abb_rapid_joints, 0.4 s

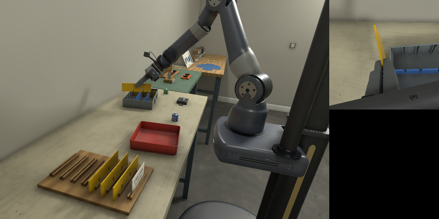R joints 29 38 94 68 37 78, 584 -147 129, 66 27 -70, 36 -93 -2, 2. Torso joints 529. Base. Camera 231 855 421, 18 -91 -37, -97 -23 8
MoveAbsJ [28.9,37.5,94.2,68.2,36.7,77.6], vmax, fine, tool0;
g_MoveTo 2.1;
Set_torso [529.0];
Set_base [0.0,0.0,0.0];

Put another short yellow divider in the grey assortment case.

MoveAbsJ [37.6,43.7,86.6,70.6,34.3,76.3], vmax, fine, tool0;
g_MoveTo 0.0;
